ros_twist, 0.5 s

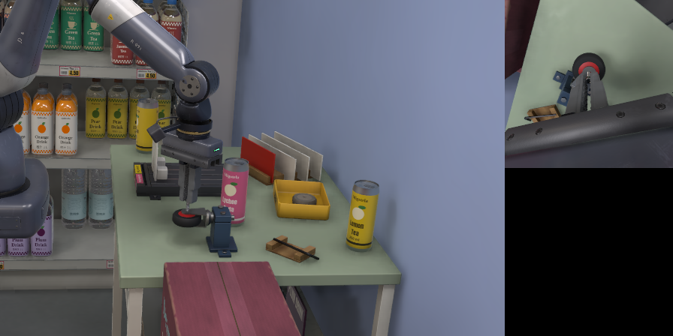R 450 -196 108, -1 0 -100, -72 69 1, 8. Base. Camera 264 -1683 712, 19 92 -34, 98 -17 8

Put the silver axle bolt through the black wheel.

twist: {linear: {x: 0.000, y: 0.001, z: -0.022}, angular: {x: 0.00, y: 0.00, z: 0.00}}
gripper: {position: 0.000}
cmd_vel: {linear: {x: 0.000, y: 0.000}, angular: {z: 0.000}}
